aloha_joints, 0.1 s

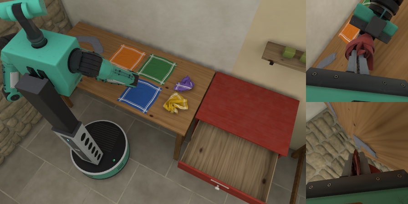R joints 31 18 -94 72 -127 -14 -82, 440 117 886, 35 88 -32, -48 -13 -87, 13. L joints -26 21 -25 101 150 -1 164, 387 125 923, 81 -46 -36, -55 -39 -74, 4. Torso joints 939. Base. Camera -537 -849 2385, 48 20 -85, 34 -94 -4
[-0.454, 0.362, -0.436, 1.758, 2.613, -0.013, 2.868, 0.03, 0.536, 0.313, -1.635, 1.256, -2.209, -0.248, -1.431, 0.12, 0.939, 0.000, 0.000, 0.000]

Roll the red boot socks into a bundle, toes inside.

[-0.451, 0.362, -0.438, 1.755, 2.613, -0.012, 2.868, 0.17, 0.533, 0.312, -1.631, 1.259, -2.209, -0.245, -1.434, 0.09, 0.939, 0.000, 0.000, -0.001]
